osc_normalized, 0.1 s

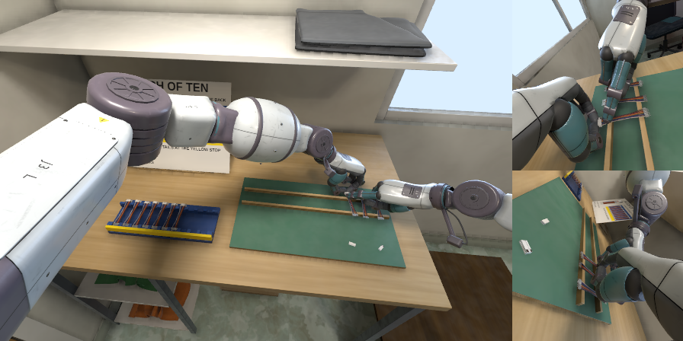R 662 -372 19, 46 2 -89, 39 89 23, 0, tips 44 96 117, 42 139 148, 8 49 80. L 710 -288 6, -11 -10 -99, -30 95 -7, 0, tips 22 -50 132, 28 -65 136, 9 -56 79. Base. Head 0 46. Camera 197 3 631, 70 0 -71, 0 -100 0

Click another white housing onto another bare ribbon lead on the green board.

[-0.011, -0.002, 0.000, 0.000, 0.000, 0.000, 1.00, 0.000, 0.000, 0.000, 0.000, 0.000, 0.000, 0.000, 0.000, 0.000, 0.022, 0.004, 0.012, 0.000, 0.000, 0.000, 1.00, 0.001, 0.013, 0.002, -0.002, -0.013, 0.004, 0.000, 0.000, 0.007, 0.000, 0.000, 0.000, 0.000, 0.000]
